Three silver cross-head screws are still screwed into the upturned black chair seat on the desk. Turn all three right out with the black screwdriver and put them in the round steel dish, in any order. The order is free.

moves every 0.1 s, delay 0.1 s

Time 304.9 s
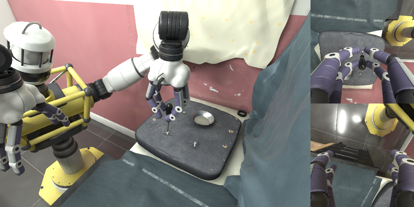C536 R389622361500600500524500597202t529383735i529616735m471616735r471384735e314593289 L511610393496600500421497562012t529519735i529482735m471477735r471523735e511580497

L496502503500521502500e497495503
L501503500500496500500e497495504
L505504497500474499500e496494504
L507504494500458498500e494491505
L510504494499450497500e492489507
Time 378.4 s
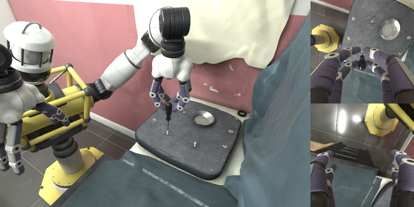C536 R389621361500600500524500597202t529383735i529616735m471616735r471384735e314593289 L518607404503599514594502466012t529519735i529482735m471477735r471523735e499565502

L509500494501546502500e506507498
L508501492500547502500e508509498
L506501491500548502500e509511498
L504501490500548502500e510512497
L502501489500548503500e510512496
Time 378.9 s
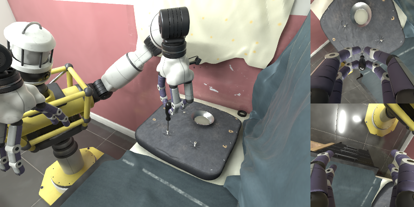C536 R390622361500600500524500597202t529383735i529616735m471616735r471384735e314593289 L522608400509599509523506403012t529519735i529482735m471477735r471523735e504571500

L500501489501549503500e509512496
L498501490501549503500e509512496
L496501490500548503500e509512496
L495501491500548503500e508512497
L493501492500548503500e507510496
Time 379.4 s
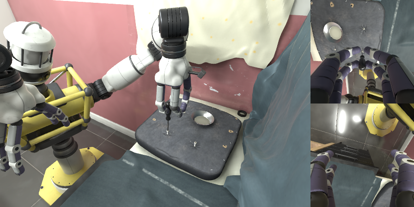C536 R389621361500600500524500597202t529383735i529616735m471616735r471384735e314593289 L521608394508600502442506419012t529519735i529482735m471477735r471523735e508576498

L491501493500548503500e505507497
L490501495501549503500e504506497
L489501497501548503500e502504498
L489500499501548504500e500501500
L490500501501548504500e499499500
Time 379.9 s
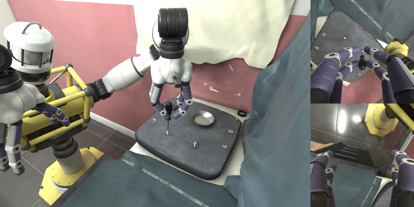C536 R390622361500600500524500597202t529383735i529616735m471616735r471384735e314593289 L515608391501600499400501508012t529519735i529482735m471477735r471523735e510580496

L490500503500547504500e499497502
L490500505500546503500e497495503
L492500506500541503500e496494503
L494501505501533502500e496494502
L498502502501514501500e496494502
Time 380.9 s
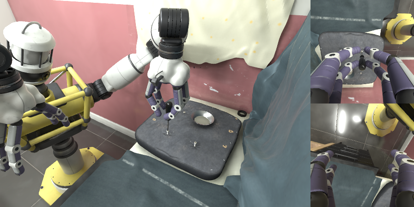C536 R389622361500600500524500597202t529383735i529616735m471616735r471384735e314593289 L512608392498600500409498542012t529519735i529482735m471477735r471523735e506573499

L513503499498447496500e491488509
L512503501498448497500e491488508
L512503503498448496500e489487508
L512503505498448496500e488486508
L510503507498448496500e487486508
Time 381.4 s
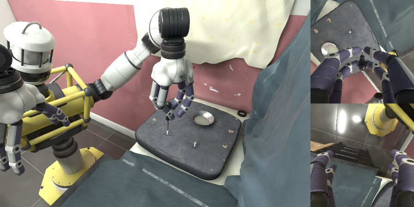C536 R389622361500600500524500597202t529383735i529616735m471616735r471384735e314593289 L519608392505600501415505448012t529519735i529482735m471477735r471523735e500566501

L508503510499447495500e486485507
L507503511499448495500e485485506
L505503511499448495500e484485505
L502503512499448495500e483484504
L500503512499447495500e481483503
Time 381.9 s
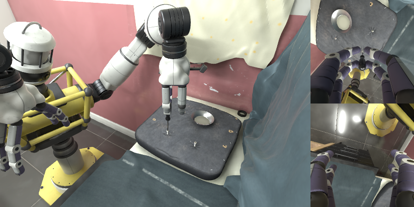C536 R389622361500600500524500597202t529383735i529616735m471616735r471384735e314593289 L522608398509599507496507400012t529519735i529482735m471477735r471523735e491558503

L498503511500448495500e480484501
L496503510500449496500e480484499
L493503509500448496500e478484497
L491503508500448496500e477484496
L491503506501449496500e479486495
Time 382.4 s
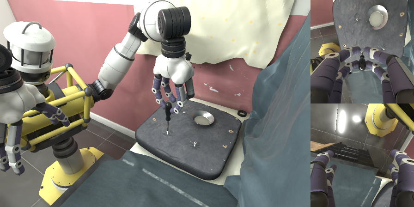C536 R389622361500600500524500597202t529383735i529616735m471616735r471384735e314593289 L519607404505599512581503442012t529519735i529482735m471477735r471523735e481549503

L491503504501452496500e488492496
L490504501501452496500e496497497
L490504499501452497500e500500498
L491504498501453498500e501501498
L491504496500453498500e501502498
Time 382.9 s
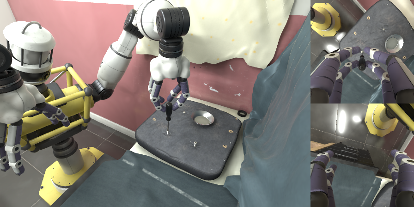C536 R389621361500600500524500597202t529383735i529616735m471616735r471384735e314593289 L513607405499599514596497528012t529519735i529482735m471477735r471523735e475545502

L492504494500453497500e502502498
L493504493501453497500e502502498
L494504492500452498500e503501498
L496504491500455499500e507504500
L498504493500464499500e516510501
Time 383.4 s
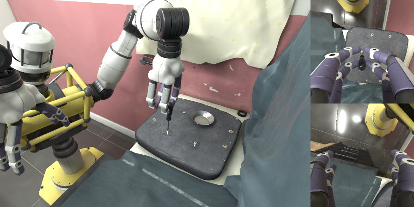C536 R389621361500600500524500597202t529383735i529616735m471616735r471384735e314593289 L509608401495599509538493592012t529519735i529482735m471477735r471523735e474545502

L499504495500475499500e518512502
L500504498500488500500e512509502
hold
hold
L501501502501511502500e518513500
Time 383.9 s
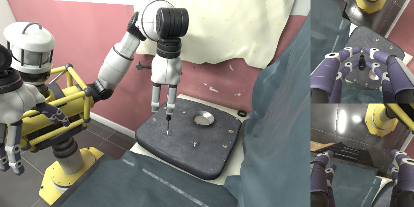C536 R389621361500600500524500597202t529383735i529616735m471616735r471384735e314593289 L509608399494600507509494599012t529519735i529482735m471477735r471523735e479548503

L501500505501523503500e533525500
L504500508501534504500e534528499
L505499509501541504500
L507500508501546503500
L508500507502548503500
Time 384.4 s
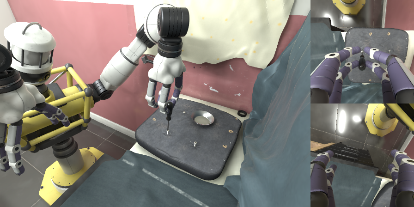C536 R389621361500600500524500597202t529383735i529616735m471616735r471384735e314593289 L511607403496599511568495573012t529519735i529482735m471477735r471523735e494560504

L509500506502548503500
L510500504502546503500e509509495
L510500503502545503500e502502497
L509500500501545503500e500499498
L510501499501544502500e501501498
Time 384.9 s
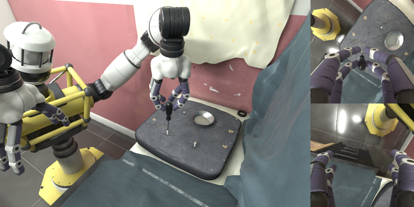C536 R389621361500600500524500597202t529383735i529616735m471616735r471384735e314593289 L515607405500599514600499501012t529519735i529482735m471477735r471523735e498564503

L510501497501545502500e503504498
L509500495501546502500e504505497
L509500494501547502500e506507498
L508500492500548502500e508509498
L506501491500548503500e510511498
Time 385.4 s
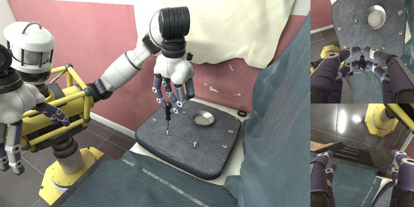C536 R389621361500600500524500597202t529383735i529616735m471616735r471384735e314593289 L521607402508599512557505418012t529519735i529482735m471477735r471523735e501568501

L504501490500549503500e510512497
L502501490500548502500e510512497
L500501489500549502500e509511496
L499501489500549503500e509511495
L496501490501548503500e509512495
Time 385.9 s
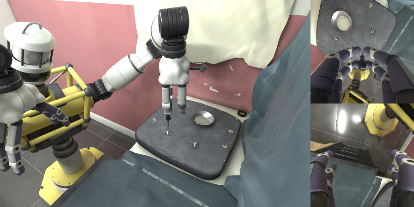C536 R389621361500600500524500597202t529383735i529616735m471616735r471384735e314593289 L522607396509600504468507406012t529519735i529482735m471477735r471523735e507574499

L495502491501549503500e509513495
L493501492500549503500e507510497
L491501493500548504500e505508497
L490501495501548504500e504507497
L490501497501548503500e503505498
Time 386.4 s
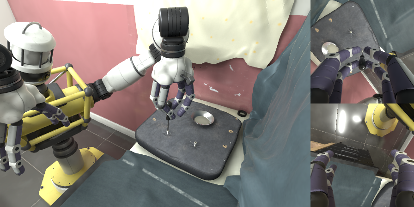C536 R390622361500600500524500597202t529383735i529616735m471616735r471384735e314593289 L518608391504600499405503470012t529519735i529482735m471477735r471523735e510579496

L490500499500547503500e501501500
L491501500500538503500e500500501
L494502501500526502500e500499501
L500503500500501500500e499497502
L505504499500479499500e497495504
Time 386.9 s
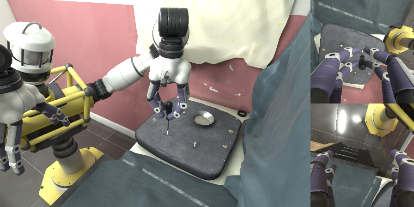C536 R389621361500600500524500597202t529383735i529616735m471616735r471384735e314593289 L514608391500600499403500525012t529519735i529482735m471477735r471523735e510579497

L508504499500462498500e495493505
L511504500499452497500e493490507
L512503503499447496500e492488509
L512503505498447496500e492488510
L510503507498449496500e492489510
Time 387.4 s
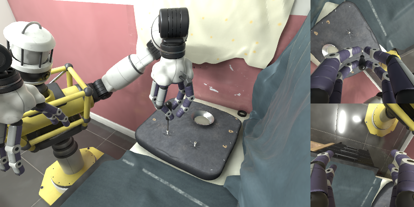C536 R389622361500600500524500597202t529383735i529616735m471616735r471384735e314593289 L519608392506600501417505444012t529519735i529482735m471477735r471523735e506573499

L509503509498449496500e492489509
L507503510499448496500e490487508
L505503511499448496500e489487507
L503503511499449495500e489487507
L502503512500450495500e488487506
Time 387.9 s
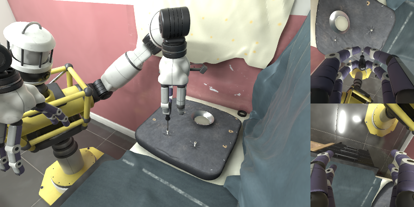C536 R389622361500600500524500597202t529383735i529616735m471616735r471384735e314593289 L522608397508599506489507401012t529519735i529482735m471477735r471523735e501567501

L499503512500449496500e487486505
L497503510500449496500e486486504
L495503509500449495500e486486503
L493503508500449495500e485486502
L491503507500448496500e483484501
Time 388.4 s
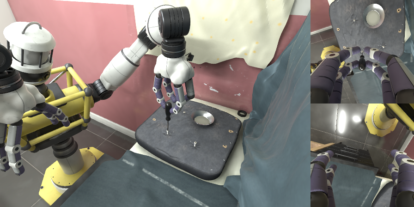C536 R389622361500600500524500597202t529383735i529616735m471616735r471384735e314593289 L520607403506599512575503434012t529519735i529482735m471477735r471523735e494560503

L490503505501449497500e483485499
L490504503501449497500e482485498
L489504501501448496500e481485498
L489504498501449496500e480485497
L490504497500450497500e479485496
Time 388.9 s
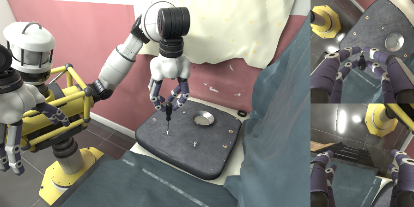C536 R389622361500600500524500597202t529383735i529616735m471616735r471384735e314593289 L514607405499599514597497524012t529519735i529482735m471477735r471523735e484552504

L492504495500451497500e480486496
L493504494500453497500e485490495
L495504494500461498500e500500498
L497504495500469499500e515509502
L500504497500481500500e516510502
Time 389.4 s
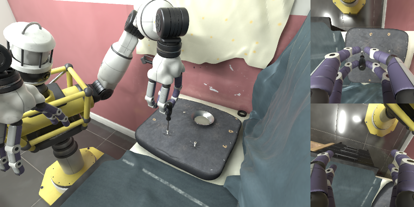C536 R389622361500600500524500597202t529383735i529616735m471616735r471384735e314593289 L509608401495599510548494588012t529519735i529482735m471477735r471523735e476546502

Le508505500
L500504500501498501500
L501504500501499501500
L501503500
L501502501e506504500
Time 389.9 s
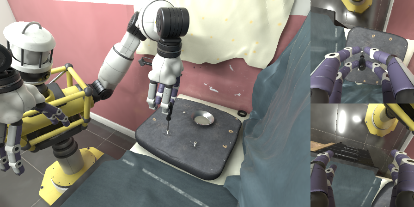C536 R389622361500600500524500597202t529383735i529616735m471616735r471384735e314593289 L509608400494599509538493592012t529519735i529482735m471477735r471523735e479548503

L501499501e508506500
L501497501e508506499
L500494500e508506498
L500492500500501500500e508506498
L501493501500503500500e509507498
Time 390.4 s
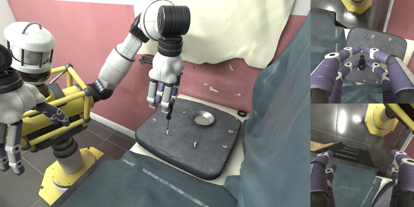C536 R390621361500600500524500597202t529383735i529616735m471616735r471384735e314593289 L509606401494599510538493592012t529519735i529482735m471477735r471523735e483550503

L504496504501511502500e518514497
L507498508502521503500e522518496
L511499510502530503500e519517496
L513498512503536504500e512511495
L514499512503537505500e499499495
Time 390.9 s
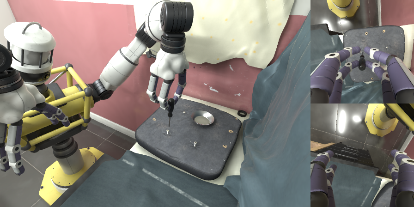C536 R389622361500600500524500597202t529383735i529616735m471616735r471384735e314593289 L513603405495599513570494572012t529519735i529482735m471477735r471523735e491557502

L514499510503537505500e490492496
L515499510503539504500e487489496
L516500508502538504500e488490496
L517499508502539504500e490492496
L518499506501540504500e493494497
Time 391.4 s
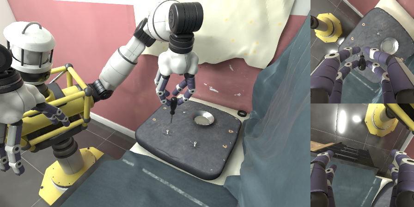C536 R389621361500600500524500597202t529383735i529616735m471616735r471384735e314593289 L522603411497598521600503500012t529519735i529482735m471477735r471523735e488555500

L517500504501540505500e495496497
L517500503501541506500e497498496
L517501503501541506500e500500497
L517502502501542506500e503502499
L516502502500543507500e505504501
